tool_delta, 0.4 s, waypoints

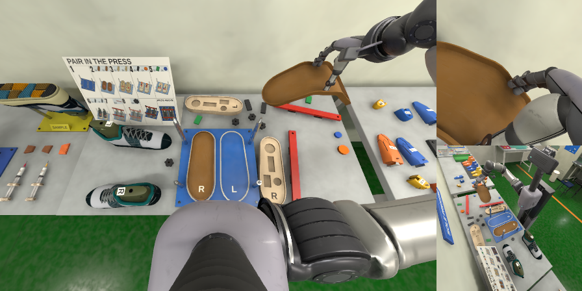R 274 273 322, -1 100 2, -1 -2 100, 78, tips 14 -3 105, 20 88 104, 6 88 106, -9 33 55. Base. Head 0 66. Camera 1443, 0 91 41, 100 0 0

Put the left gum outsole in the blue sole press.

R501502500500500500502t502465482i501505498m496532485r500500500 B465500500 E500500
